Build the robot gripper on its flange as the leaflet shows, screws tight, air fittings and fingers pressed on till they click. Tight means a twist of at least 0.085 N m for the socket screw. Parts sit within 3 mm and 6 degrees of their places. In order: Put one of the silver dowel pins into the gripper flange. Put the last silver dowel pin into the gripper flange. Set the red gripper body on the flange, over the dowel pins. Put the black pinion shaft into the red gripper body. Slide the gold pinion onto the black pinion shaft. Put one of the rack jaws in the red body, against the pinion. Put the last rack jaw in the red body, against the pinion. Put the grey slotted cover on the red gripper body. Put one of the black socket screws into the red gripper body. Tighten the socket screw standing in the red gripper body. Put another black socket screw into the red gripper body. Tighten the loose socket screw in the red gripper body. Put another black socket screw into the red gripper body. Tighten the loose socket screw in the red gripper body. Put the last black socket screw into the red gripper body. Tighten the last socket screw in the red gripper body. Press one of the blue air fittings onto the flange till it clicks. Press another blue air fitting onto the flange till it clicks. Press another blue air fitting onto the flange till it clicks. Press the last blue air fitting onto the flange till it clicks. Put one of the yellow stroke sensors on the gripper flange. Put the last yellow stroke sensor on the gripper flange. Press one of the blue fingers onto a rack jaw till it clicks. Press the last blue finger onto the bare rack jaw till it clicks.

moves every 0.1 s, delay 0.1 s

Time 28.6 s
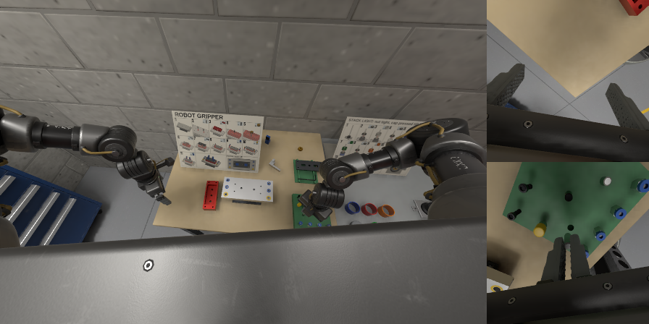C559 R564681296500600500569500427008e614582317 L419665312500600500548500412110e370559303

R448490527500479500500
R444489528500477500500
R443489528500477500500
R444490527500477500500
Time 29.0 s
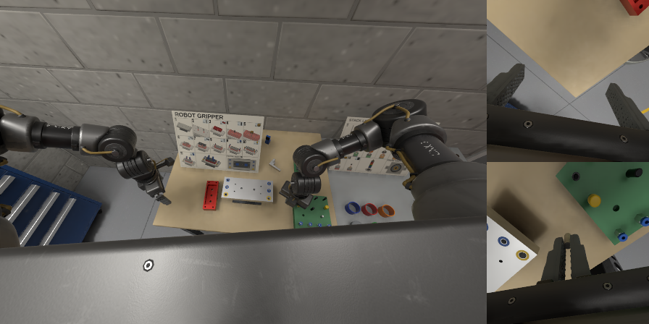C560 R544677306500600500586500450008e592579329 L419665312500600500548500412110e370559303

R445490528500477500500
R448491526500478500500e448487512
R453492525501480500500
R462498519501485500500
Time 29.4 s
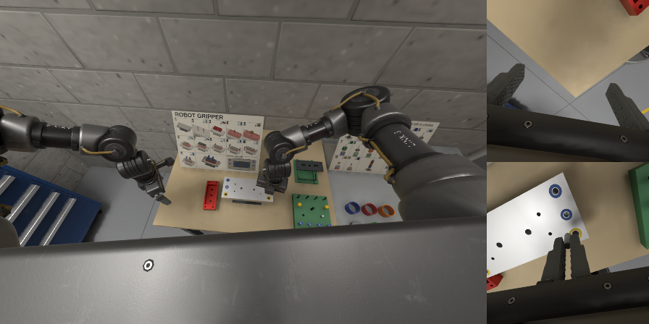C560 R523673317500600500598500478008e571575334 L419665312500600500548500412110e370559303

R475505513500490500500
R487510506500495501500
R496512503
hold
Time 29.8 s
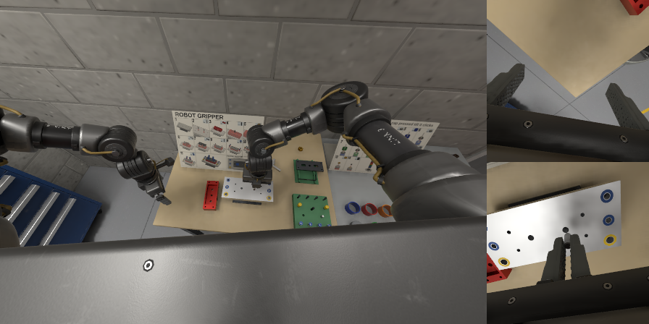C560 R514675321500600500600500491008e565576334 L419665312500600500548500412110e371559303

hold
R501500499
hold
L500500500
